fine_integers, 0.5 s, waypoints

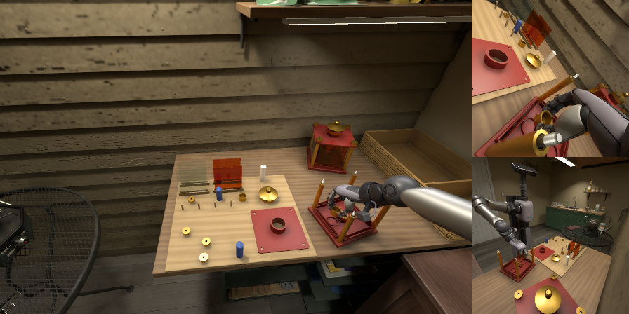R 538 -315 76, 1 6 -100, 92 38 3, 20, tips 13 22 104, 20 54 106, 5 56 105, -9 36 47. Base. Camera 137 -5 593, 79 -2 -61, -2 -100 0
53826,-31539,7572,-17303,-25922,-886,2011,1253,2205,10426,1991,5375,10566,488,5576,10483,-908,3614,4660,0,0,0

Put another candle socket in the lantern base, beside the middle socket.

53855,-31514,4975,-17315,-25921,-898,523,1516,3996,9860,1805,4245,10181,482,4840,10213,-859,3569,4694,-14,-23,0
